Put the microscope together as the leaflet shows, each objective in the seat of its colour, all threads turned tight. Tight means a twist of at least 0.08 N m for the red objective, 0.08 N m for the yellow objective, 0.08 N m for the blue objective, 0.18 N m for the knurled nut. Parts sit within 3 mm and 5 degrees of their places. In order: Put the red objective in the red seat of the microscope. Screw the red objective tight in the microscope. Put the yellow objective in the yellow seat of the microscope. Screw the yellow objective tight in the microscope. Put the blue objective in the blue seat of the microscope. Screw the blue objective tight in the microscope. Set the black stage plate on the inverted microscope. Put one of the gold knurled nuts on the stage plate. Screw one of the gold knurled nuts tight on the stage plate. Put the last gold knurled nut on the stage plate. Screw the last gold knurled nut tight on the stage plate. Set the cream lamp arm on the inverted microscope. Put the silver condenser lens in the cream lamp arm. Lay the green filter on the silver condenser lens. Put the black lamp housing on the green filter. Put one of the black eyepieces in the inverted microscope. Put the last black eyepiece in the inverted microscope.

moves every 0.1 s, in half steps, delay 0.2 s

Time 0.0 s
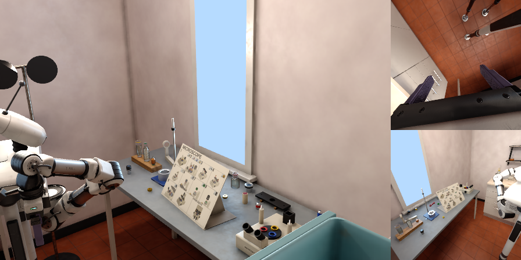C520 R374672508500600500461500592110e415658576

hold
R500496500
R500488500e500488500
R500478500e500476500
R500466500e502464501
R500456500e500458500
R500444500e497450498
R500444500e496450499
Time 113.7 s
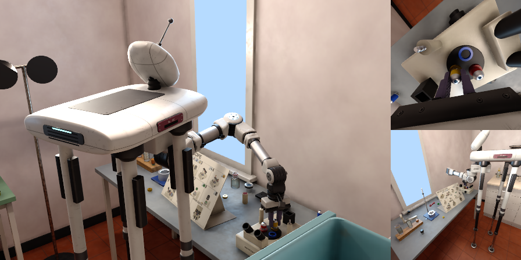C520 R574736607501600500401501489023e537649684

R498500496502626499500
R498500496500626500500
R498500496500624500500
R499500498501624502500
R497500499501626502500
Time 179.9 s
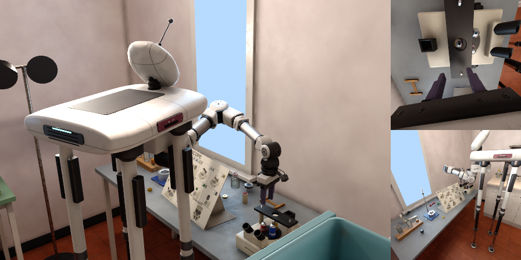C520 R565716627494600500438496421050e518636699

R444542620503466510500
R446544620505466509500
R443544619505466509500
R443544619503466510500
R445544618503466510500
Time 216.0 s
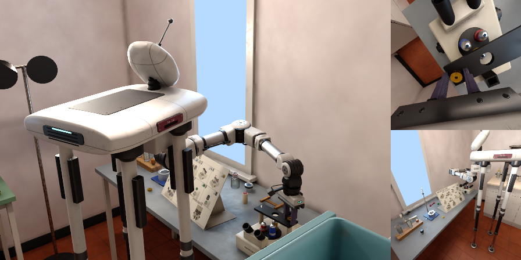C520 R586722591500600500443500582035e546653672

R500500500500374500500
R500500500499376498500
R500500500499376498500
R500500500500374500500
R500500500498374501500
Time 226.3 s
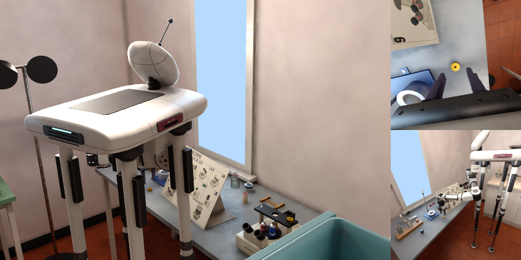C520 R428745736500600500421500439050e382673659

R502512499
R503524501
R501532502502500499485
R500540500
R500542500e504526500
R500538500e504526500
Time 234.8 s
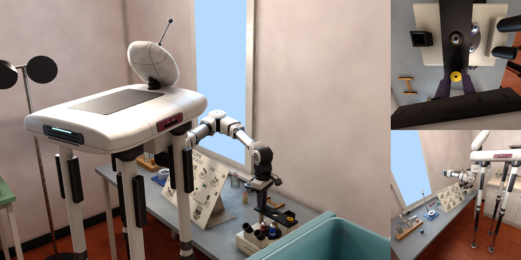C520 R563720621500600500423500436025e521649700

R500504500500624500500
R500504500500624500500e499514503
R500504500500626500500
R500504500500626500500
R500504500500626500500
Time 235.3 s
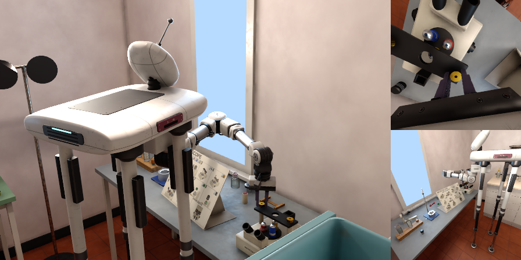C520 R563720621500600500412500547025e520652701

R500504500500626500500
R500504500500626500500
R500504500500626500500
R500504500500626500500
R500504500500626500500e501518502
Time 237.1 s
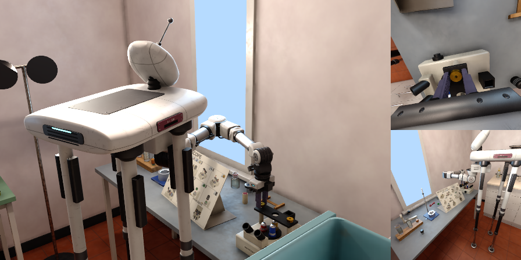C520 R563721622500600500577500564035e521656701

R500500500500452500500
R502500499500406500500
R500500500500380500500
R500500500500374500500
R500500500500374500500
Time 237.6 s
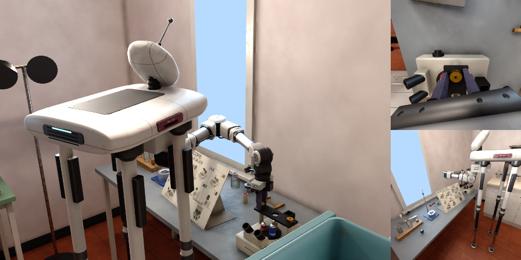C520 R563721622500600500544500590035e521655701

R500500500500374500500
R500500500500374500500
R500500500500372500500
R500500500500372500500e500502500
R500500500500374500500
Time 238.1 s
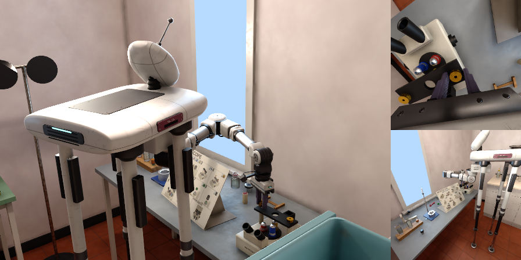C520 R563721622500600500441500581035e521652701

R500500500500374500500
R500498500500374500500
R499500498500372500500
R500500500500372500500
R500502500500374500500
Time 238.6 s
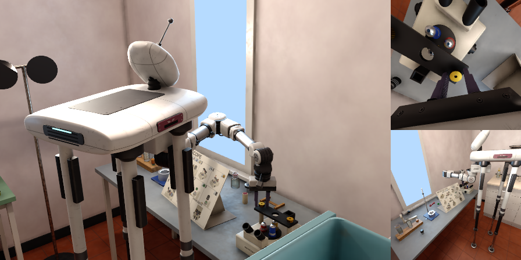C520 R563721622500600500401500485035e521651701

R500500500500374500500
R500500500500374500500
R500500500500374500500
R500500500500374500500
R500500500500372500500
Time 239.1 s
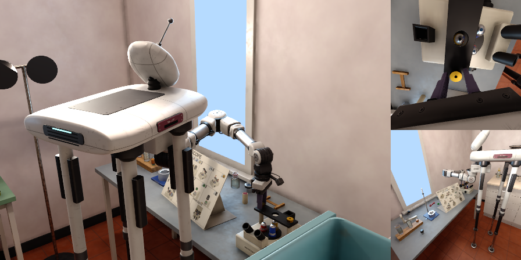C520 R563721622500600500468500405035e520648700

R500500500500372500500e499490498
R500500500500374500500
R500500500500374500500
R500500500500374500500
R500500500500372500500
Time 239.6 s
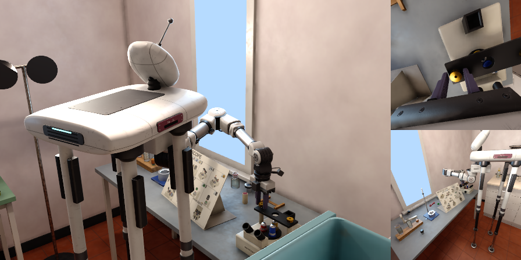C520 R563721621500600500569500428035e520645700

R500500500501380502485
R502500499501422502500e504494495
R502500499500468500500
R500500500
hold
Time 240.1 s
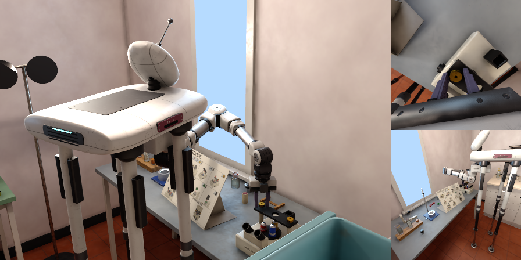C520 R563721621500600500600500509029e521642699

R501500502500500500500
R501500502500508500500
R500500500500548500493
R500500500500594500500
R500500500500620500504
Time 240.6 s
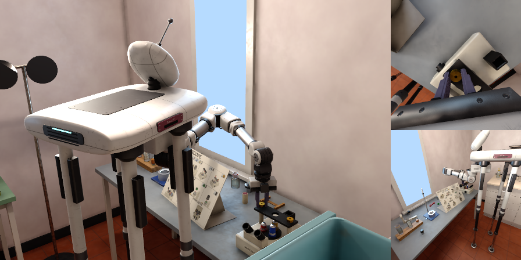C520 R563721621500600500600500498025e520643699

R501500502500626500500
R501500502500626500500
R500500500499628498500
R500500500499628498500e498520505
R502500499500628500500
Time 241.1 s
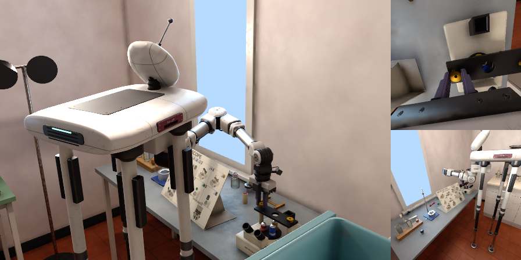C520 R563721621500600500537500407025e520646700

R502500499500626500500
R502500499500626500500
R502500499499626498500
R502500499499628498500
R502500499500628500500
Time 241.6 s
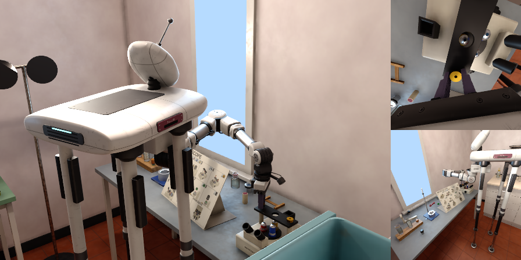C520 R563721622500600500435500424025e521649700

R502500499500628500500
R502500499500626500500e501516502
R502500499498626501500
R499500498498626501500
R499500498500628500500
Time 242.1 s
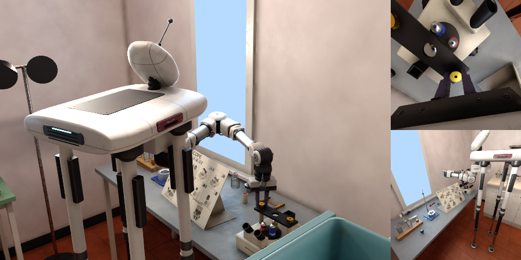C520 R563721622500600500403500523025e521652701

R499500498499628498500
R499500498500628500500
R499500498500626500500
R499500498500626500500
R499500498498626501500
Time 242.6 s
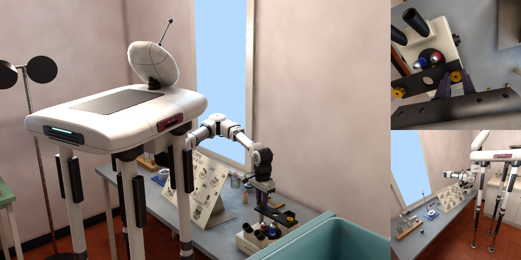C520 R563721622500600500466500594025e521653701

R500500500500628500500e499516503
R500500500500628500500
R500500500500618500500
R500500500500578500500
R500500500500534500500
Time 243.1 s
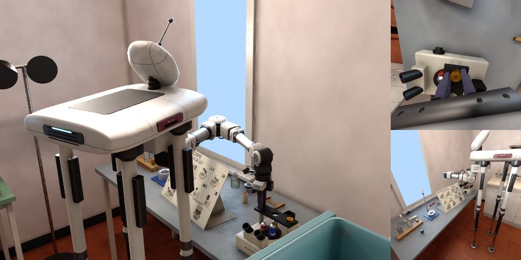C520 R563721621500600500572500569025e521656701

hold
hold
R500500500500500500510
hold
hold
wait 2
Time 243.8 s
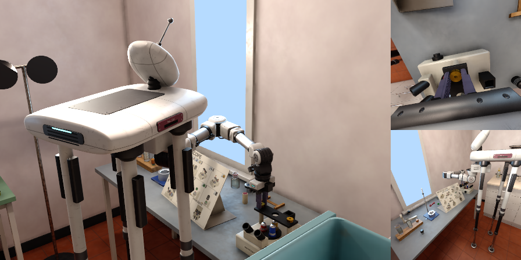C520 R563721621500600500577500564025e521656701

hold
R500500500500492500500
R500500500500450500500
R500500500500406500500
R500500500500380500500
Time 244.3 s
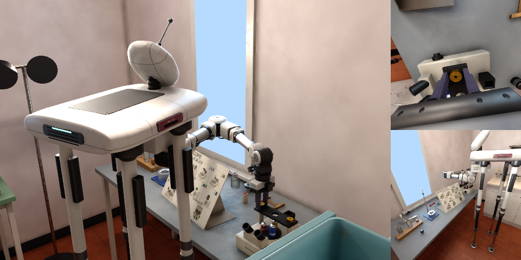C520 R563721621500600500562500579035e521656701

R500500500500374500500
R500500500500372500500
R500500500500374500500
R500500500500374500500
R500500500498374501500
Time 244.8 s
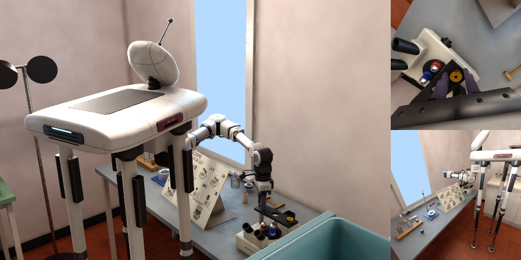C520 R563721621500600500460500592035e521653701

R500500500498372501500e498500501
R500500500500372500500
R500500500500372500500
R500500500500374500500
R498500501500374500500
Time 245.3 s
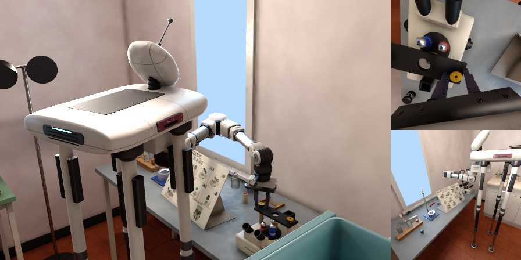C520 R563721621500600500400500506035e521652701

R500500500500374500500
R500500500500374500500
R500500500500372500500
R500498500500372500500
R500498500500374500500
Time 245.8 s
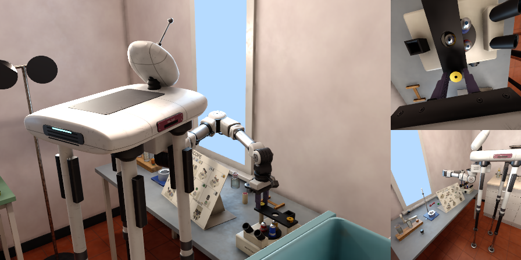C520 R563721622500600500440500420035e521649700

R500500500500374500500e498494501
R500500500500374500500
R500500500500372500500
R500500500500372500500
R500500500500374500500
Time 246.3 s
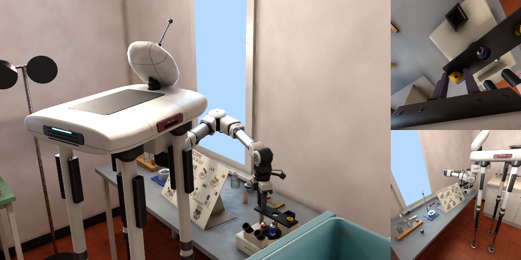C520 R563721622500600500543500410035e521647700

R500500500500374500500
R500500500500374500500
R500500500500380500485e501494497
R500500500500422500500
R500500500500466500500
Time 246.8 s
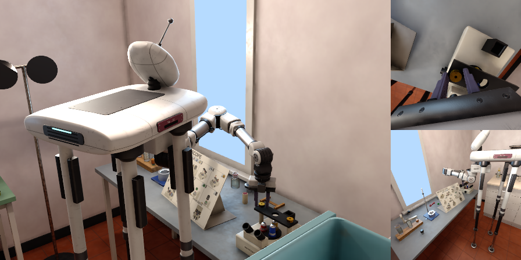C520 R563721621500600500600500495035e520643699

hold
R500500500500508500500
R500500500500550500492
R500500500500594500500
R500500500500620500500
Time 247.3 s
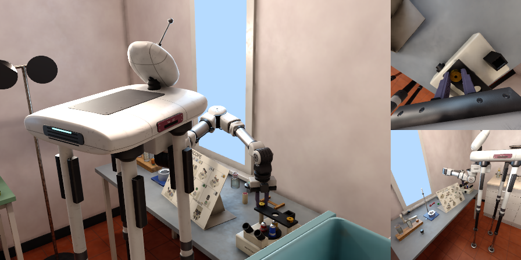C520 R563721621500600500600500498025e520644699

R500500500500626500500
R500500500500628500500
R500500500500628500500
R500500500500626500500
R500500500500626500500
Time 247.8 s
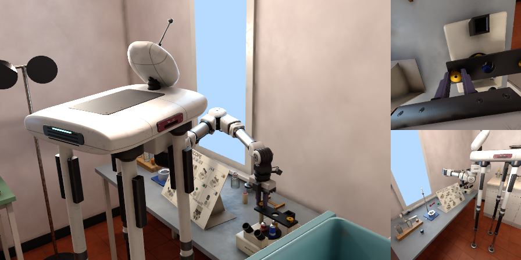C520 R563721621500600500537500407025e521647700

R500500500500628500500
R500500500500628500500e501516502
R500500500500626500500
R500500500500626500500
R500500500500628500500
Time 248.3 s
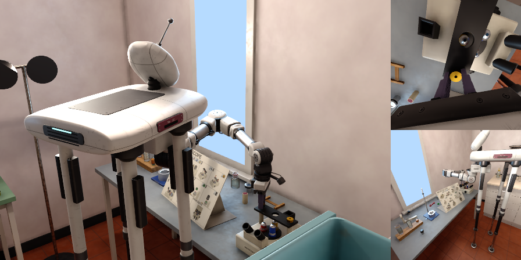C520 R563721621500600500443500418025e521650701

R500500500500628500500
R500500500500626500500
R500500500500626500500
R500500500500628500500
R500500500500628500500e499514503
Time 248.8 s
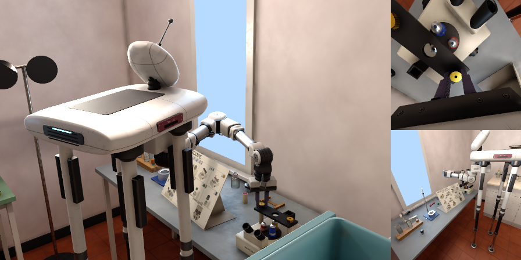C520 R563721621500600500403500523025e521651701

R500500500500626500500
R500500500500626500500
R500500500500628500500
R500500500500628500500
R500500500500626500500
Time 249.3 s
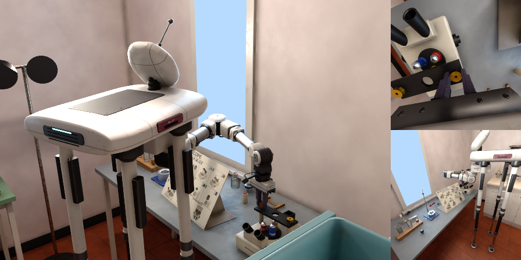C520 R563721621500600500466500594025e521654701

R500500500500626500500
R500500500500628500500
R500500500500620500500
R500500500500578500500
R500500500500532500500
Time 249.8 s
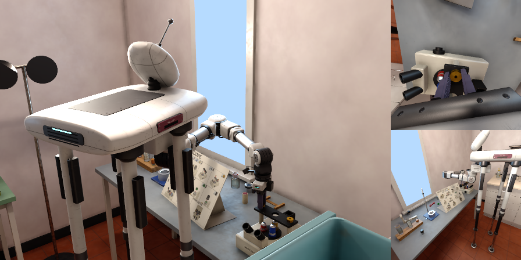C520 R563721622500600500572500569025e521655701

R500500500500506500500
hold
hold
R500500500500500500510
hold
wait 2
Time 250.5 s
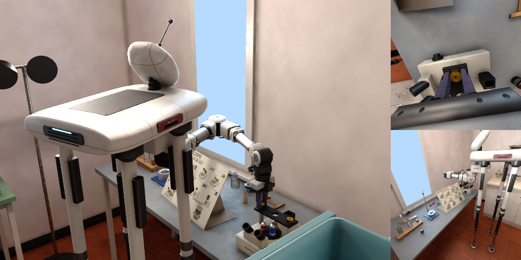C520 R563721622500600500577500564027e521655701

hold
hold
R500500500500474500500
R500500500500428500500e502508499
R500500500500390500500
R502500499500376500500
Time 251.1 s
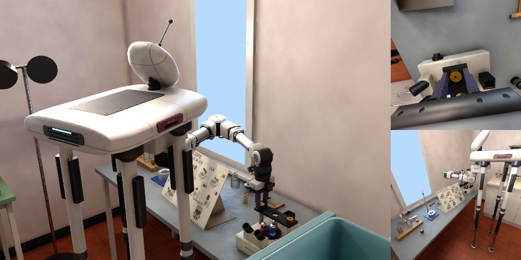C520 R563721622500600500569500573035e521655701

R500502500500374500500
R500500500500372500500
R500500500500372500500
R500500500500374500500
R500500500500374500500
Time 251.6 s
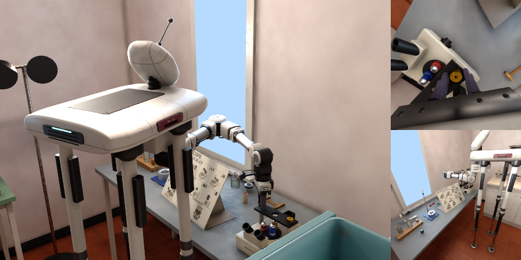C520 R563721621500600500459500591035e521654701

R500500500500374500500
R500500500500372500500
R500500500500372500500
R500500500500374500500
R500500500500374500500
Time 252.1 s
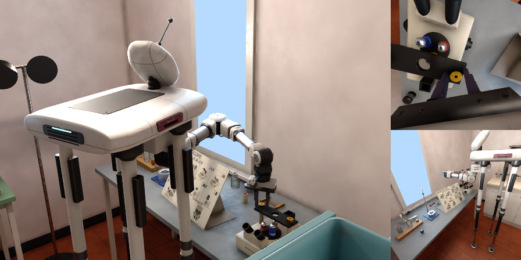C520 R563721621500600500401500517035e521652701

R500500500500374500500
R500500500500372500500
R500500500500372500500
R500500500500374500500
R500500500500374500500e498498501
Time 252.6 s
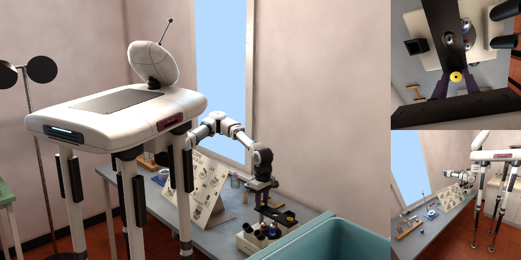C520 R563721621500600500440500420035e521649700

R500500500500374500500
R500500500500374500500
R500498500500374500500
R499500498500372500500
R500500500500372500500
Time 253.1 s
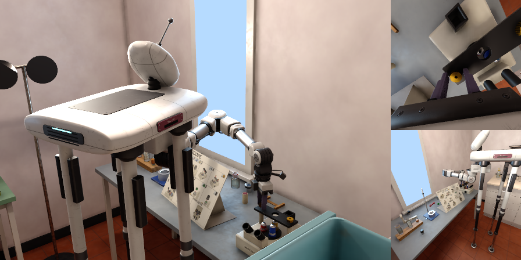C520 R563721622500600500543500410035e520647700

R500500500500374500500
R500500500500374500500
R500500500501400502485
R500500500501446502500
R500500500500482500500
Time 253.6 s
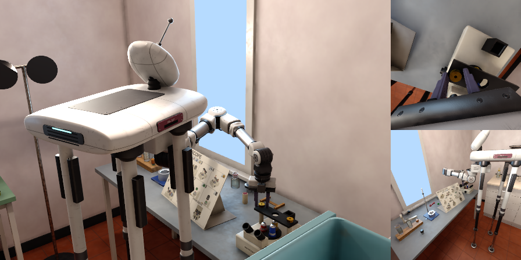C520 R563721621500600500600500502035e521644699

hold
hold
hold
R500500500500528500500
R500500500500574500492
